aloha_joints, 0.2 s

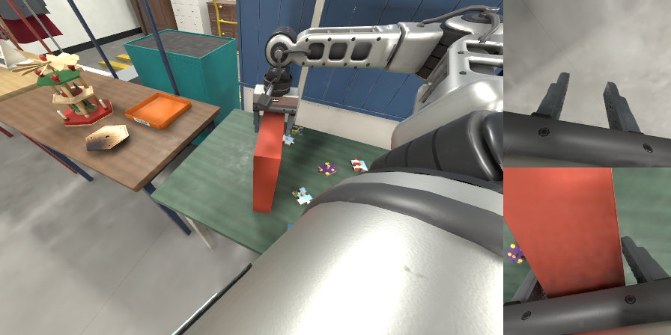R joints 111 78 -113 115 -87 86 -94, 372 -357 225, 0 0 -100, 77 64 0, 81. L joints 112 72 -95 97 -81 106 -87, 410 400 345, 0 0 -100, -93 38 0, 44. Torso joints 478. Base. Head -40 51. Camera 98 -49 546, 48 -40 -78, -64 -77 0
[1.963, 1.261, -1.652, 1.685, -1.415, 1.850, -1.516, 0.40, 1.938, 1.362, -1.974, 2.003, -1.518, 1.501, -1.640, 0.74, 0.478, 0.000, 0.000, 0.000, -0.696, 0.889]

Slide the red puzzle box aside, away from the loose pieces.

[1.963, 1.261, -1.652, 1.685, -1.415, 1.850, -1.516, 0.40, 1.933, 1.362, -1.976, 2.003, -1.521, 1.495, -1.640, 0.71, 0.478, 0.000, 0.000, 0.000, -0.694, 0.890]
